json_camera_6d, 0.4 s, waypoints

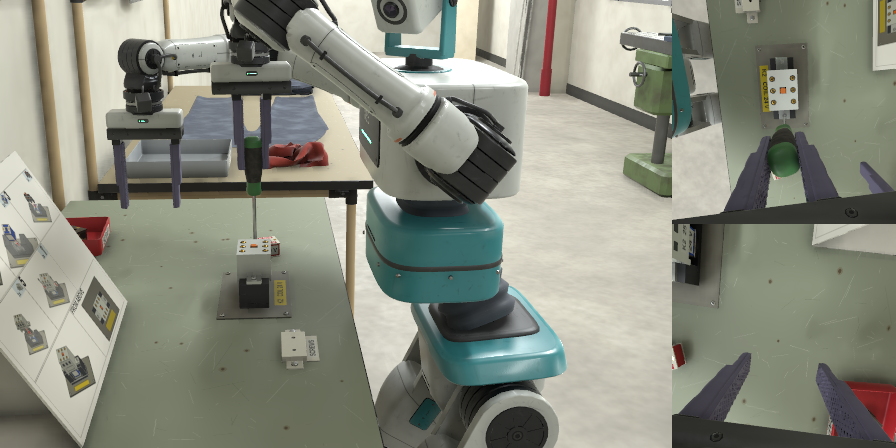R -340 -43 1446, -1 95 31, -100 2 -8, 82. L -141 -107 1344, -1 95 31, -98 5 -17, 29. Base. Camera 538, 1 -95 -31
{"right": {"position": [-0.340, -0.043, 1.446], "rotation": [0.081, 0.309, -0.948, -0.997, 0.019, -0.079], "gripper": 0.082}, "left": {"position": [-0.141, -0.107, 1.344], "rotation": [0.173, 0.310, -0.935, -0.985, 0.049, -0.167], "gripper": 0.029}, "base": [0.000, 0.000, 0.000]}

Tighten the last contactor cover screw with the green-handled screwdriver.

{"right": {"position": [-0.340, -0.043, 1.447], "rotation": [0.080, 0.307, -0.948, -0.997, 0.019, -0.079], "gripper": 0.082}, "left": {"position": [-0.141, -0.108, 1.344], "rotation": [0.844, 0.177, -0.507, -0.537, 0.259, -0.803], "gripper": 0.019}, "base": [0.000, 0.000, 0.000]}
